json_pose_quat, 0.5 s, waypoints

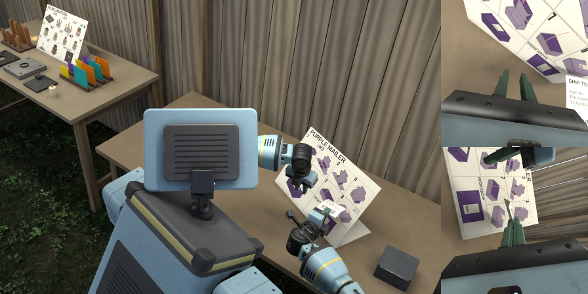R 612 -110 206, 97 18 -14, 14 1 99, 0. L 660 44 174, 26 4 -96, 17 -98 0, 24. Base. Camera -392 -621 1324, 53 57 -62, 75 -66 4
{"right": {"position": [0.612, -0.110, 0.206], "rotation": [0.417, 0.488, 0.575, 0.507], "gripper": 0.000}, "left": {"position": [0.660, 0.044, 0.174], "rotation": [0.010, -0.987, -0.087, -0.134], "gripper": 0.024}, "base": [0.000, 0.000, 0.000]}

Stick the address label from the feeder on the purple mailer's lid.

{"right": {"gripper": 0.001}, "base": [0.008, 0.075, 0.011]}
